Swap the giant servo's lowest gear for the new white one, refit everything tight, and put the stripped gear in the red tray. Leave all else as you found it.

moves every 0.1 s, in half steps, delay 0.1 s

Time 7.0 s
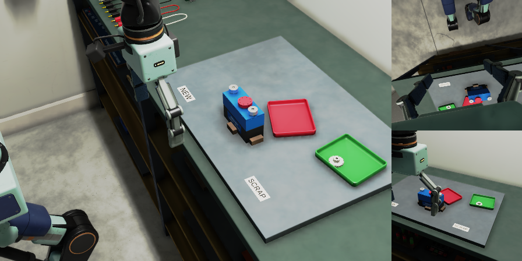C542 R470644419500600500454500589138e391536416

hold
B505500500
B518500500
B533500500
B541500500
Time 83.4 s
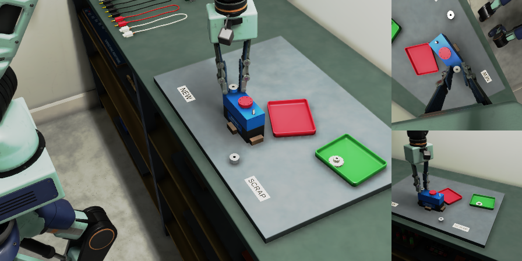C542 R507661467500600500400500504026e441549427

R500500500500616500500
R500498500500616500500e492496517
R500500500500616500500
R500500500500618500500
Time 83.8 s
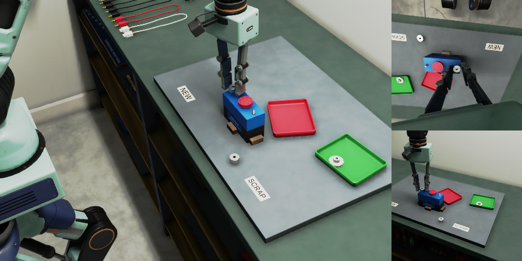C542 R507661467500600500438500578026e439548432

R499500501500614500500
R500500500500616500500
R500500500500614500500
R500500500500616500500
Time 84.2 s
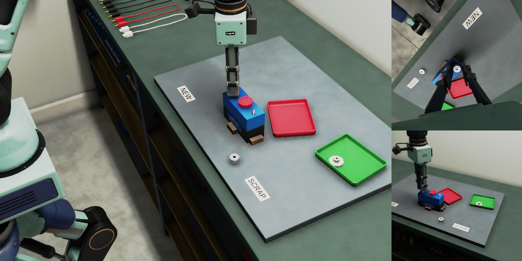C542 R507661467500600500521500598026e437547437

R500500500500618500500
R500500500500618500500
R500500500500618500500
R500502500500614500500
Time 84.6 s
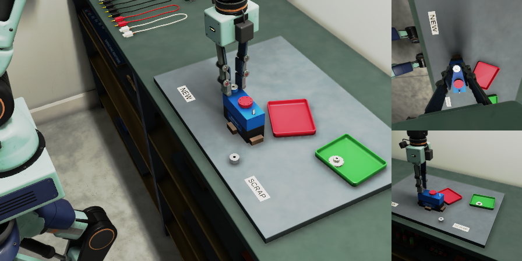C542 R507661467500600500589500546026e435547442

R500502500500614500500
R499500501500606500490e492500514
R499500501500568500500
R500500500500524500500
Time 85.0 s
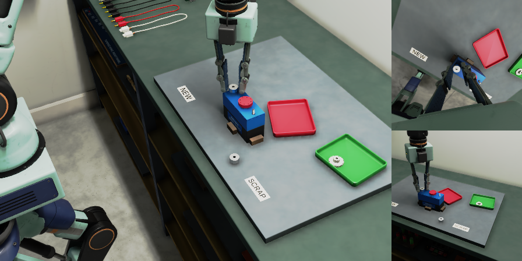C542 R507661467500600500593500463026e433548447

hold
hold
R500500500499498499494
R500500500499490499500
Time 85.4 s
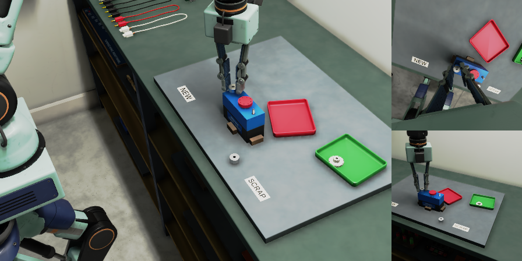C542 R507661467500600500589500454020e433548447

R501500499500452500500
R501500499500410500500
R501500499500390500500
R500500500500388500500
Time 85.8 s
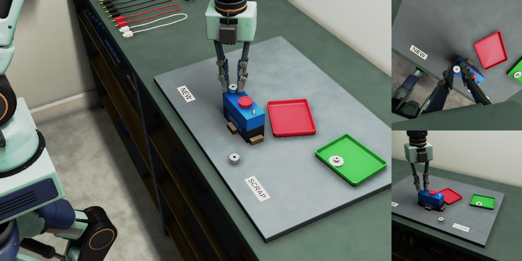C542 R507661467500600500599500488020e434548445

R500500500500386500500
R501500499500386500500
R501500499500386500500
R501500499500386500500
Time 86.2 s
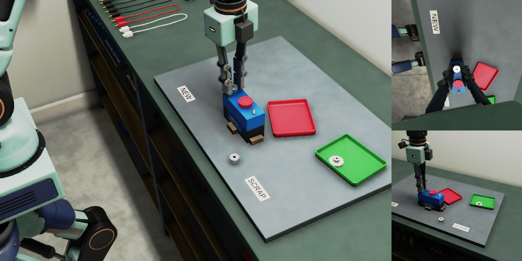C542 R506661467500600500574500567020e435547441

R501500499500384500500
R501500499500384500500
R501500499500386500500e511502472
R501500499500386500500
